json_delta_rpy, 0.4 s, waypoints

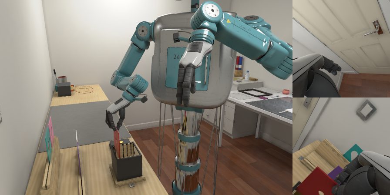R 335 -256 248, 6 -4 -100, 70 -72 7, 0, tips 15 38 124, 21 51 126, 4 52 125. L 526 108 489, 0 0 -100, -100 0 0, 96, tips 15 12 123, 21 -106 124, 4 -106 125. Base. Camera 1050 232 635, -87 -41 -28, -42 91 -1

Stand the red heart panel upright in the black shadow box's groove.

{"right": {"position": {"x": 0.0, "y": -0.1, "z": -56.5}, "thumb": {"thumb_x": 1.2, "thumb_y": 13.7, "thumb_z": -4.7}, "index": {"index_x": -0.9, "index_y": -9.8, "index_z": -4.0}, "middle": {"middle_x": 0.4, "middle_y": -4.5, "middle_z": -2.1}}, "left": {"position": {"x": -0.2, "y": -0.2, "z": -0.2}}, "base": {"forward": -0.3, "left": -0.1, "turn_left": 0.0}}
